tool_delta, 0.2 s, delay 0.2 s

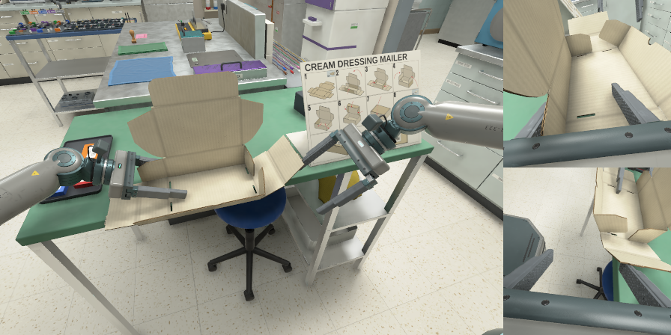R 147 432 432, -69 72 -7, -26 -16 95, 128. L -197 469 492, 87 41 27, 27 5 -96, 93. Base. Camera 490, 0 65 76, 100 0 0

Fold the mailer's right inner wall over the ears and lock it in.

R559514523476456485501 L489503505501497503499 B500500500
